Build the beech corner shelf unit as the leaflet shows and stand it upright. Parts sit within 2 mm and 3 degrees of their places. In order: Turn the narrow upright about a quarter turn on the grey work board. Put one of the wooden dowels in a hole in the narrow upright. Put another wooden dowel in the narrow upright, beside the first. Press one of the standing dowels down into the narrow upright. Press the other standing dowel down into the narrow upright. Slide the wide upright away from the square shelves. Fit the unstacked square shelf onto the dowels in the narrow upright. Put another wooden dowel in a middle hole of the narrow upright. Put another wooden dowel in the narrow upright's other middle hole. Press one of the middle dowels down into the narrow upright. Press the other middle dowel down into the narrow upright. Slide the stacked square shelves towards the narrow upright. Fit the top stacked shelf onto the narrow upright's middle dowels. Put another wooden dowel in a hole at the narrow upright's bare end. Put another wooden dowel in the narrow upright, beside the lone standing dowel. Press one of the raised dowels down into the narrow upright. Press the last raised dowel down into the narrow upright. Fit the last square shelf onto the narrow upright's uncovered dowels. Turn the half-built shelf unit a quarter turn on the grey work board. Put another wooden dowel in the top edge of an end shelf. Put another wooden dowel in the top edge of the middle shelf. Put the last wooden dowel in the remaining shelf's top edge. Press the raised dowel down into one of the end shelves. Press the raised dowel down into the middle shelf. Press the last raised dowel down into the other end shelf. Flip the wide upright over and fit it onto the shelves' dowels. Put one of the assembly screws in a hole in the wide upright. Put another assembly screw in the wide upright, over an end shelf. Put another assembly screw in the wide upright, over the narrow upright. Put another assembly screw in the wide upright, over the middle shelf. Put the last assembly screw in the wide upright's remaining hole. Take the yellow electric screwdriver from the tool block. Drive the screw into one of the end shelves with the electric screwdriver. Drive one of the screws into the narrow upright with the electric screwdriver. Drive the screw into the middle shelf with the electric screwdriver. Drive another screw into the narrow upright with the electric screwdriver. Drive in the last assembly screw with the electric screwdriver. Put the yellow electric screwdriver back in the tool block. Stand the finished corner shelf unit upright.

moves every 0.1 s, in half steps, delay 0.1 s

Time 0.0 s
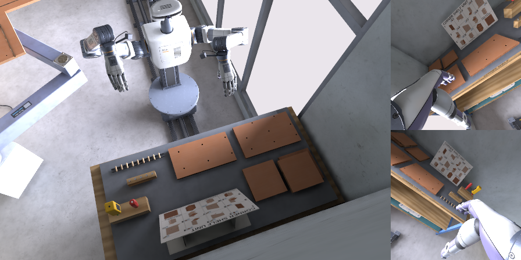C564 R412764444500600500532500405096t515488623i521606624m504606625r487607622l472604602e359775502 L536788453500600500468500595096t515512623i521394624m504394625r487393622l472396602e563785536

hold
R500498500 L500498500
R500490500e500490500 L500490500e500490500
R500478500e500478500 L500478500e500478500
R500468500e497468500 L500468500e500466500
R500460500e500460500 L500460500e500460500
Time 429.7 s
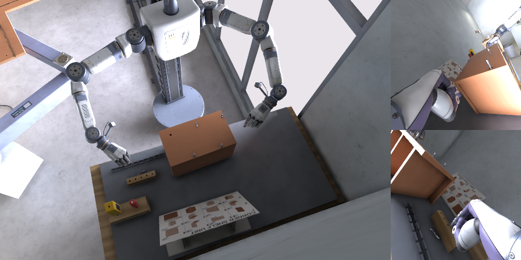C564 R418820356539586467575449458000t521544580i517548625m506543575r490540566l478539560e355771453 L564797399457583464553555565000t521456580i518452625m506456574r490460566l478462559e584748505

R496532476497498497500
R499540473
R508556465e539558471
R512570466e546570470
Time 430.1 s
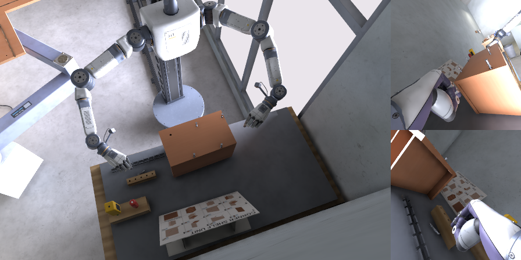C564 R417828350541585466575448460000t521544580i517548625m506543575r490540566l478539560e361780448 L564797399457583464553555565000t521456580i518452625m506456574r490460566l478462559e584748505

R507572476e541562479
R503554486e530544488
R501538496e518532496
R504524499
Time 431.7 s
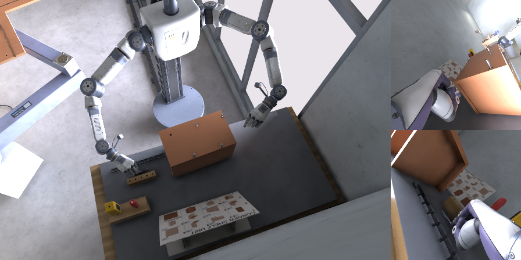C564 R423843352541585466575448460000t521544580i517548625m506543574r490540566l478539560e363793451 L564797399457583464553555565000t521456580i518452625m506456574r490460566l478462559e584748505

R508500511e494504508
R508500511e494502508
R511500511e494504508
R508500509
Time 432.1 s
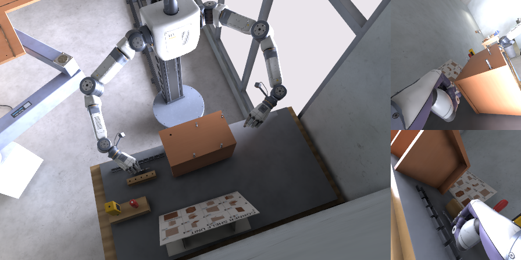C564 R425843355541585466575448460000t521544580i517548625m506543574r490540566l478539560e362794453 L564797399457583464553555565000t521456580i518452625m506456574r490460566l478462559e584748505

hold
hold
R500500500
hold
R500498500503496503500
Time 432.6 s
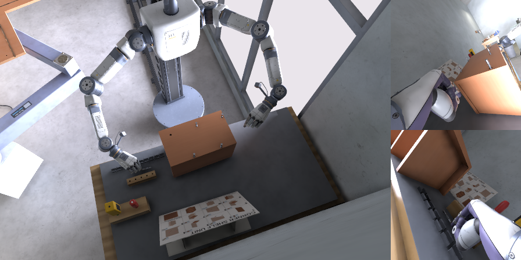C564 R426843355541585466575448460000t521544580i517548625m506543574r490540566l478539560e362794453 L564797399457583464553555565000t521456580i518452625m506456574r490460566l478462559e584748505

R496492499508488506500e513500485
R496488501513482507500e517498480
R503484509513484507500e510492485
R514484514508488506500
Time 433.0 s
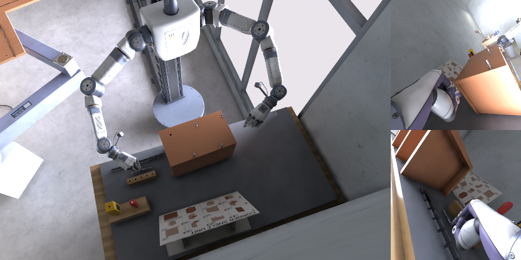C564 R425842356540588475581453464000t521544580i517548625m506543574r490540566l478539560e364793450 L564797399457583464553555565000t521456580i518452625m506456574r490460566l478462559e584748505

R529488519
R544494519
R551500518
R545510512
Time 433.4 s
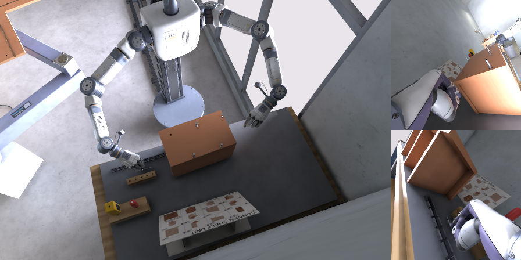C564 R432840360539590479583456465000t521544580i517548625m506543574r490540566l478539560e364792450 L564797399457583464553555565000t521456580i518452625m506456574r490460566l478462559e584748505

R525520506
R510522499
R503512492
R503504489
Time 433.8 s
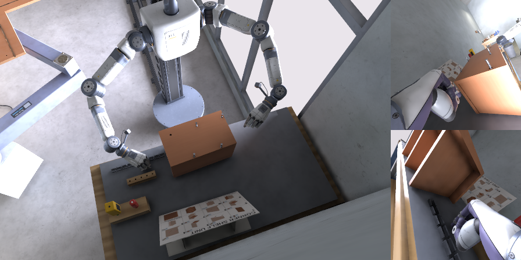C564 R437843361539590479583456465000t521544580i517548625m506543574r490540566l478539560e366795449 L564797399457583464553555565000t521456580i518452625m506456574r490460566l478462559e584748505

R506500489
R506500489
R504500487
R503500489
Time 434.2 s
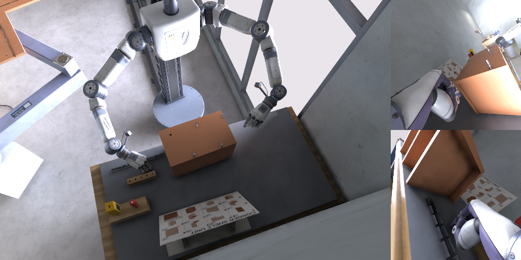C564 R438843358539590479583456465000t521544580i517548625m506543574r490540566l478539560e368796448 L564797399457583464553555565000t521456580i518452625m506456574r490460566l478462559e584748505

hold
hold
hold
hold
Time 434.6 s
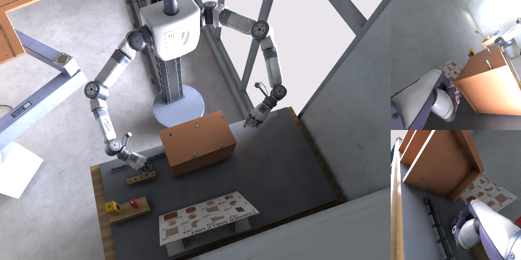C564 R438843357539590479583456465000t521544580i517548625m506543574r490540566l478539560e369796447 L564797399457583464553555565000t521456580i518452625m506456574r490460566l478462559e584748505

hold
R497500500
hold
hold
hold
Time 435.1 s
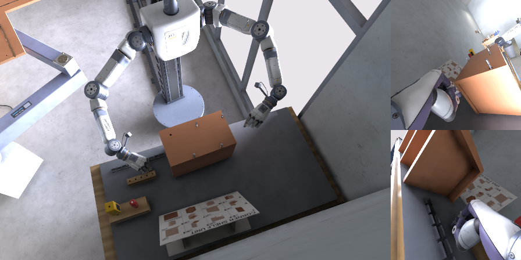C564 R438843357539590479583456465000t521544580i517548625m506543574r490540566l478539560e369796447 L564797399457583464553555565000t521456580i518452625m506456574r490460566l478462559e584748505

R499492504492508494500
R494484506483516491500
R482482501483518491500
R471484487486514491500e483500520
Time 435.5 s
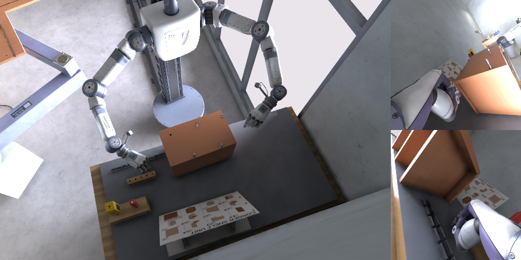C564 R436840357541585468577449463000t521544580i517548625m506543574r490540566l478539560e364796452 L564797399457583464553555565000t521456580i518452625m506456574r490460566l478462559e584748505

R461492474e499502504
R457498467
R461500465
R469502468
